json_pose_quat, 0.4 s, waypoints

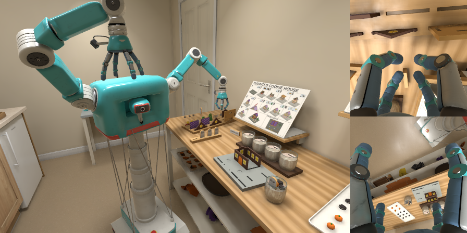R 372 -195 531, 0 0 -100, 0 100 0, 126, tips 0 -73 123, 72 0 123, 0 72 123, -72 0 123. L 160 692 162, 2 0 -100, -52 85 -1, 28, tips 0 20 123, 21 0 123, 0 -21 123, -20 0 123. Base. Camera 992 -479 598, -73 60 -33, 65 76 -5
{"right": {"position": [0.372, -0.195, 0.531], "rotation": [0.000, 0.000, 1.000, 0.000], "gripper": 0.126, "thumb": [0.000, -0.073, 0.123], "index": [0.072, 0.000, 0.123], "middle": [0.000, 0.072, 0.123], "ring": [-0.072, 0.000, 0.123]}, "left": {"position": [0.160, 0.692, 0.162], "rotation": [0.010, -0.271, 0.963, -0.004], "gripper": 0.028, "thumb": [0.000, 0.020, 0.123], "index": [0.021, 0.000, 0.123], "middle": [0.000, -0.021, 0.123], "ring": [-0.020, 0.000, 0.123]}, "base": [0.000, 0.000, 0.000]}

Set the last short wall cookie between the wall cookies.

{"left": {"position": [0.087, 0.826, 0.157], "rotation": [0.007, -0.302, 0.953, -0.003], "gripper": 0.027, "ring": [-0.021, 0.000, 0.123]}}
